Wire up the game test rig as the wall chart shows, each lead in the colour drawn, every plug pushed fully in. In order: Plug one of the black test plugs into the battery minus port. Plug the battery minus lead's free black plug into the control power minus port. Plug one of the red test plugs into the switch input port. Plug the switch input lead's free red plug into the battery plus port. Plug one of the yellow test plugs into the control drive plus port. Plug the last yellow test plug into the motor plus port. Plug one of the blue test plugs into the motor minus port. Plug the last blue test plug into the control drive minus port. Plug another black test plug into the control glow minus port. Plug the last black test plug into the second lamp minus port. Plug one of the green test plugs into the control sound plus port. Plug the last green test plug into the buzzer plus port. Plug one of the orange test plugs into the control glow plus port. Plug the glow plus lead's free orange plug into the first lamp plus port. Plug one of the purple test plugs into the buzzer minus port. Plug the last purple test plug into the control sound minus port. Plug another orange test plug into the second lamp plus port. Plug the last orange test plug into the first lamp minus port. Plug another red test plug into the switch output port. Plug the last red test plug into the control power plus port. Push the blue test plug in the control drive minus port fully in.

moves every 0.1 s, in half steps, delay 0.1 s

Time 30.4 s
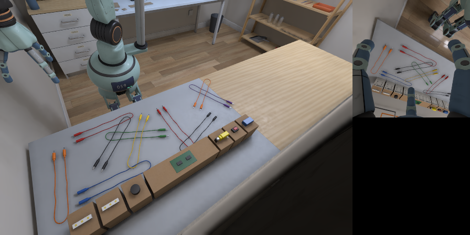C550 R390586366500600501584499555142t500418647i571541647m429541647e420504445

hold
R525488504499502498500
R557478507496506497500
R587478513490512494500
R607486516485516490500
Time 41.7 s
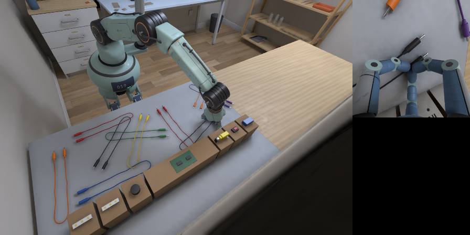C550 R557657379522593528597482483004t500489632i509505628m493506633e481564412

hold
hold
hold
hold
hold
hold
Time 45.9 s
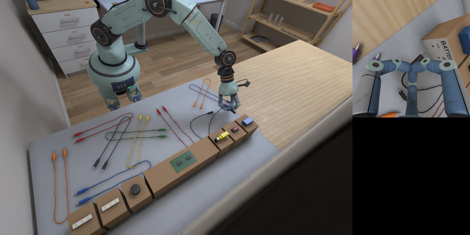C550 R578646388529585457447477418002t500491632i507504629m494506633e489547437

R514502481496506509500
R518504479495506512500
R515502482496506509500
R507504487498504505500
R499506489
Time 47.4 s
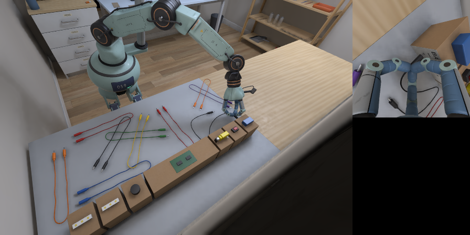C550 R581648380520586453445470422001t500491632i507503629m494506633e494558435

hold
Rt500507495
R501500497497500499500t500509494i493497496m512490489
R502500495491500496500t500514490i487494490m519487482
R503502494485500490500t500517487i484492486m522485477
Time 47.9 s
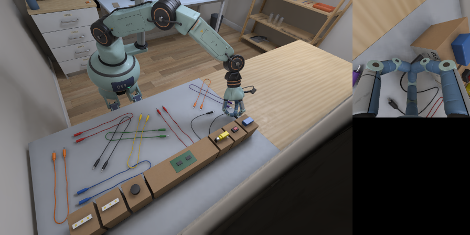C550 R581648380520585452445469422001t500491633i507503629m494506634e494558435

R505500493483500486500t500517486i484492485m522485476
R504500491482500487500t500517486
R506500490482500489500
R508500489484500488500
R507500487489500492500
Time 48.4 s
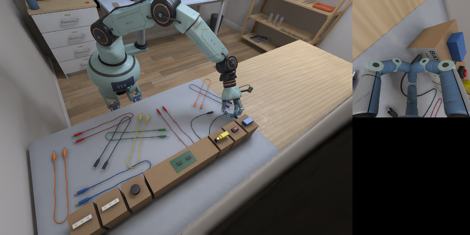C550 R582648379529573438441463428000t500491632i506503629m494506634e494555437

R505502488
R507500487
R508498486
R506498490
R503500494499500498500
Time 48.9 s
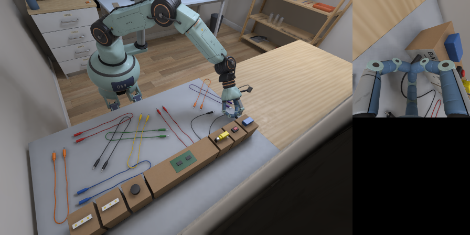C550 R582648379530572437441462429000t500491632i506503629m493506634e494555437

R502500495
hold
hold
R500500496t500515488i486493488m520486479
R499500498t500505494i496498495m509493489
R498500501t500493500i507505502m495501497
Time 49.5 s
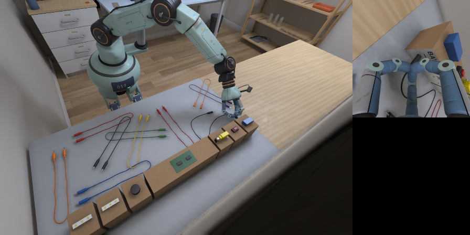C550 R582648379530571437441462429000t500491632i506503629m494506634e494555437

R496498505t500489502i511507504m489504499
R492496511t500488502i510507504m487505500
R488492516t500493501m491504502
R477484520504492507500t500498499m497501501
R463476523508480514500
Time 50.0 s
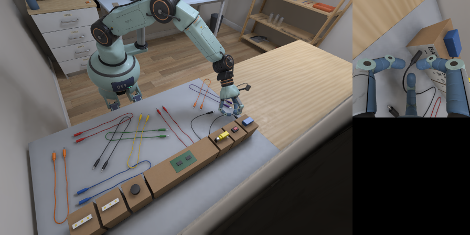C550 R580647381531572437442462428025t500479633i517509632m482510632e493552438

R454476516510464522500
R453482510514450529500t500501500
R457488506516448528500
R463492503514450522500
R469494501511454516500
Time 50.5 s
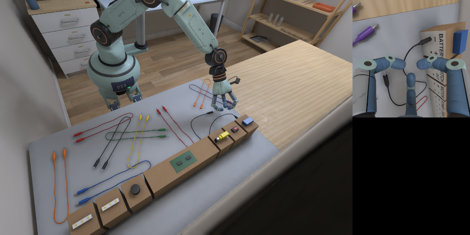C550 R569642386534584458482462409024t500480633i517510633m482510633e482539436

R469494499510456513500
R469498499511456512500
R472498499510456510500
R471498498509454509500
R469500497510450506500
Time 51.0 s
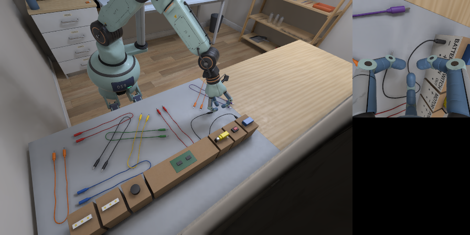C550 R561642387537591481524471408024t500480633i517510633m482510633e475534431

R462500498510444501500
R460502497511440499500
R458506498511442496500
R461512499510448494500
R468516500506462494500
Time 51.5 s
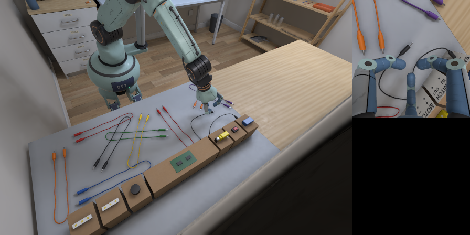C550 R550642387540591509567478429024t500480633i517510633m482510633e469533424

R478520501503478498500
R488514502502492499500
R497506502502498499500
hold
hold
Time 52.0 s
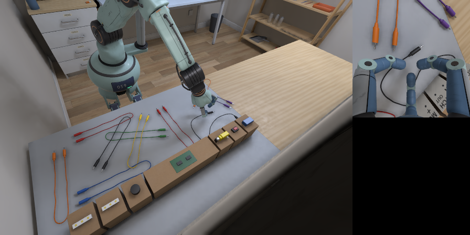C550 R546645388541590518576478439024t500480633i517510633m482510633e468535420

R514492504500504504500t500496500i503502500m497502500
R528488509501510511500
R534494511500520521500
R533502509499532531500
R530510508498542538500
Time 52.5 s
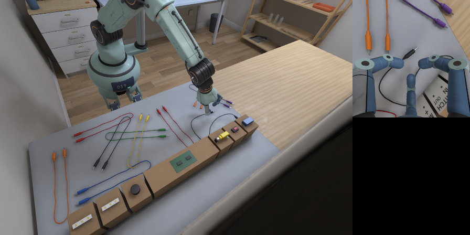C550 R551644389532594514570487430031t500476633i520512633m480511633e471537422

R527518508495548540500
R524522507491546537500
R520524507490542531500
R512528505493528520500
R506530503497514511500
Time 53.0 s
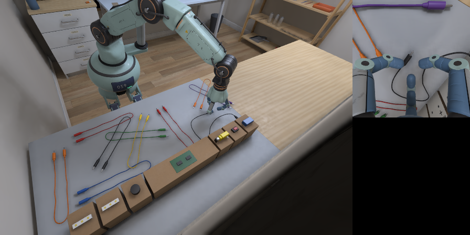C550 R557650391502600501539500408031t500476633i520512633m480512633e486551426

R503530501497506504500
R500530500
R500524500
R500518500
R500510500
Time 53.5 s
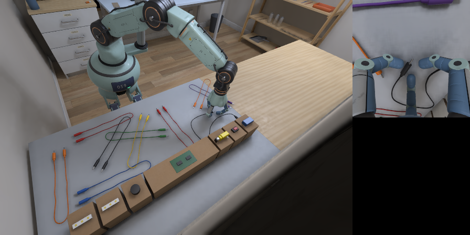C550 R557657391500600500536500407031t500476633i520512633m480512633e488555426

R500506500
hold
hold
R500502500t500506500i496497500m504498500
hold
Ri496497500m504498500
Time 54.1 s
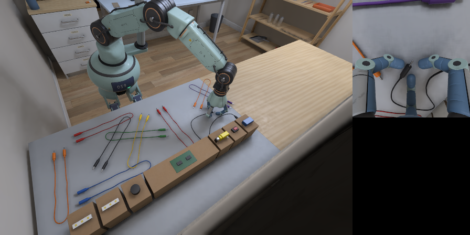C550 R557658391500600500536500407027t500479632i518511633m481511632e488556426

Rt500503500i496498500m504498500
Rt500503500i496498500m504498500
Rt500503500i496498500m504498500
Rt500503500i496498500m504498500
Rt500499500i496498500m504497500
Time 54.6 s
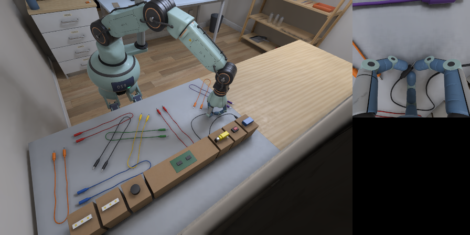C550 R557658391500600500536500407015t500485632i513507632m487508632e488556426

Ri496498500m499500500
Ri496497500
Ri496497500
Ri500499500m500499500
Rt500503499i498499498m503498498
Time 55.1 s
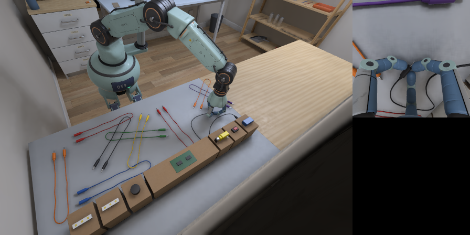C550 R557658391500600500536500407012t500483632i508505633m487508632e488556426

Rt500504498i497498497m505497497
hold
Rm503498499
Rt500503499i498497498
hold
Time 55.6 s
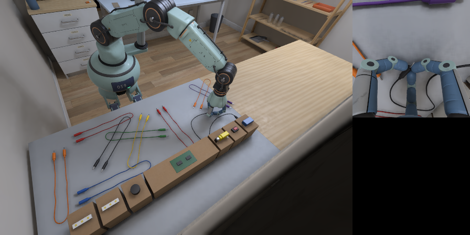C550 R557658391500600500536500407008t500484632i507505632m490506631e488556426

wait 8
Rt500504498i498496499m500498500
hold
R500500500
R500494500
R506490503
